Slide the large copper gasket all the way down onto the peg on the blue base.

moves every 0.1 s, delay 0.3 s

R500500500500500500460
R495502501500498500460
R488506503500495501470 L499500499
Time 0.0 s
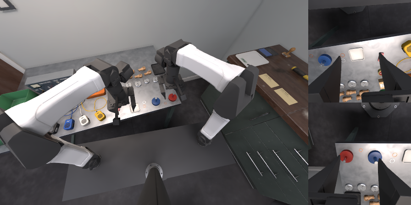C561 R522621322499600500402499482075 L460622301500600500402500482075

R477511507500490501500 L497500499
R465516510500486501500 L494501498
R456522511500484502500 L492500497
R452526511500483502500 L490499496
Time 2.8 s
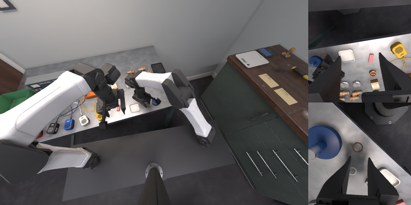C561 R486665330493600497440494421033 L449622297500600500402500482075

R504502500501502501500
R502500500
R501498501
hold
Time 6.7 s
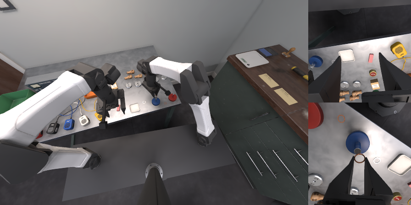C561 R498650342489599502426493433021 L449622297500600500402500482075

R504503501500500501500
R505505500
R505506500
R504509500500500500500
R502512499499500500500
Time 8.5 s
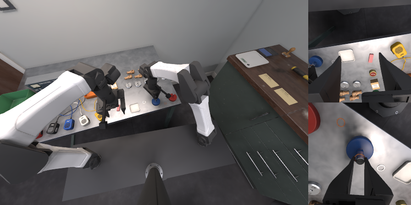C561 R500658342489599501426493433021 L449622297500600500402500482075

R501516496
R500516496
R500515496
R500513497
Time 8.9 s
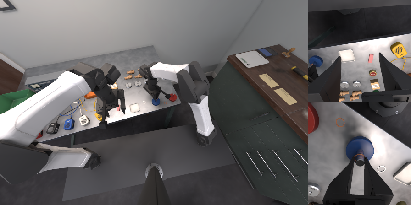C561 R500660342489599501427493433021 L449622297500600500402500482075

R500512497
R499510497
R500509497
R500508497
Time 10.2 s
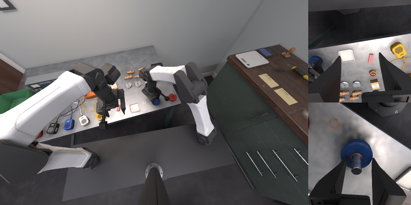C561 R499664341489599501426492433050 L449622297500600500402500482075

R498463504
R501457503
R507458498
R514463492
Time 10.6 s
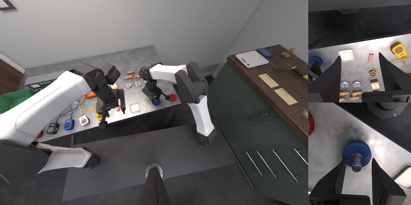C561 R500658340490600499426492433050 L449622297500600500402500482075

R518472489501500500500
R520482486500501499500
R516489487
R511493491
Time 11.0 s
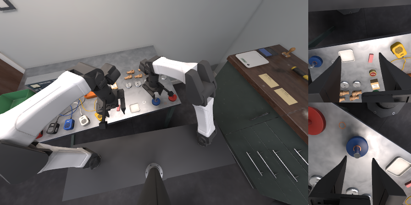C561 R503645338489599501426492433050 L449622297500600500402500482075

R507495496
hold
hold
R502497500501500500500
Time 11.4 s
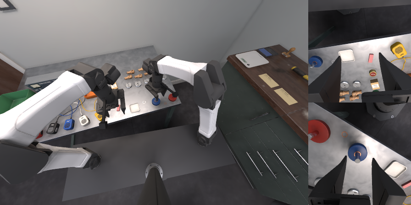C561 R507643334489599500426492433050 L449622297500600500402500482075

hold
hold
hold
hold
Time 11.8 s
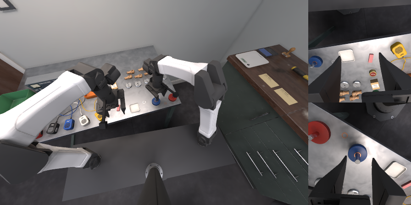C561 R507643334490599500426493433050 L449622297500600500402500482075

hold
hold
hold
hold
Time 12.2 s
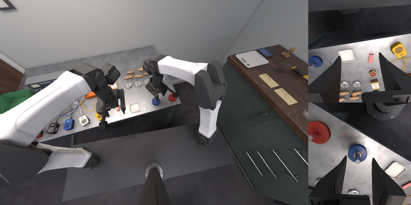C561 R507643334490599500426492433050 L449622297500600500402500482075

done
